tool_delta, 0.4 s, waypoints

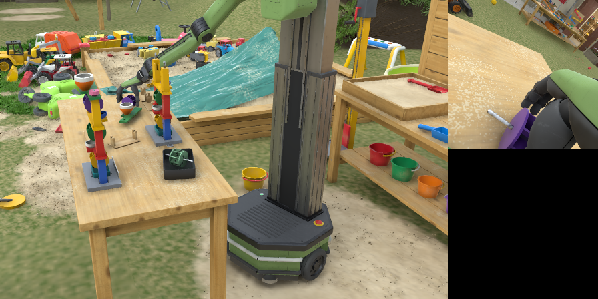R -451 743 2154, -13 99 5, -96 -14 23, 78, tips 15 0 124, 21 93 125, 4 93 125, -13 93 121. Base. Camera 776, 1 42 91, 100 -1 0

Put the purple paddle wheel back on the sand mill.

R500500500500500500471t500515500i500483500m500483500r500483500 B500500500
